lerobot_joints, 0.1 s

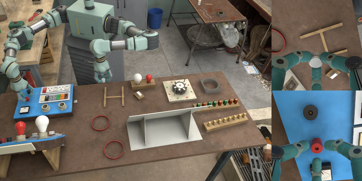R joints 88 22 -91 61 -125 107 104, 628 -170 888, 0 0 -100, 14 99 0, 32, tips 0 -24 147, 21 12 146, -21 12 146. L joints 116 56 -106 122 -109 107 -114, 403 271 995, -1 0 -100, -80 -60 0, 19, tips 0 16 146, 16 -9 146, -16 -10 146. Torso joints 322. Base. Camera 1208 791 1903, -64 -24 -73, -36 93 1
{"right_j1.pos": 88.5, "right_j2.pos": 21.8, "right_j3.pos": -90.8, "right_j4.pos": 61.3, "right_j5.pos": -124.7, "right_j6.pos": 106.6, "right_j7.pos": 104.0, "right_grip.pos": 22, "right_thumb_x.pos": 0.0, "right_thumb_y.pos": -23.8, "right_thumb_z.pos": 146.8, "right_index_x.pos": 20.8, "right_index_y.pos": 12.0, "right_index_z.pos": 146.2, "right_middle_x.pos": -20.8, "right_middle_y.pos": 12.1, "right_middle_z.pos": 146.4, "left_j1.pos": 115.6, "left_j2.pos": 56.3, "left_j3.pos": -105.6, "left_j4.pos": 121.7, "left_j5.pos": -108.9, "left_j6.pos": 106.7, "left_j7.pos": -114.1, "left_grip.pos": 14, "left_thumb_x.pos": 0.0, "left_thumb_y.pos": 16.0, "left_thumb_z.pos": 145.9, "left_index_x.pos": 15.8, "left_index_y.pos": -9.4, "left_index_z.pos": 145.8, "left_middle_x.pos": -15.9, "left_middle_y.pos": -9.6, "left_middle_z.pos": 145.8, "t1.pos": 321.6, "forward.pos": 0.0, "left.pos": 0.0, "turn_left.pos": 0.0}

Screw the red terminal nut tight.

{"right_j1.pos": 95.0, "right_j2.pos": 21.9, "right_j3.pos": -93.0, "right_j4.pos": 61.6, "right_j5.pos": -121.9, "right_j6.pos": 111.1, "right_j7.pos": 91.7, "right_grip.pos": 22, "right_thumb_x.pos": 0.0, "right_thumb_y.pos": -24.3, "right_thumb_z.pos": 146.8, "right_index_x.pos": 20.9, "right_index_y.pos": 11.3, "right_index_z.pos": 146.2, "right_middle_x.pos": -20.5, "right_middle_y.pos": 12.9, "right_middle_z.pos": 146.4, "left_j1.pos": 110.1, "left_j2.pos": 44.8, "left_j3.pos": -103.0, "left_j4.pos": 115.9, "left_j5.pos": -108.7, "left_j6.pos": 102.8, "left_j7.pos": -106.6, "left_grip.pos": 3, "left_thumb_x.pos": 1.0, "left_thumb_y.pos": 6.3, "left_thumb_z.pos": 142.3, "left_index_x.pos": 2.1, "left_index_y.pos": -2.2, "left_index_z.pos": 138.8, "left_middle_x.pos": -4.3, "left_middle_y.pos": -4.2, "left_middle_z.pos": 140.0, "t1.pos": 321.7, "forward.pos": -0.1, "left.pos": 0.1, "turn_left.pos": 0.0}
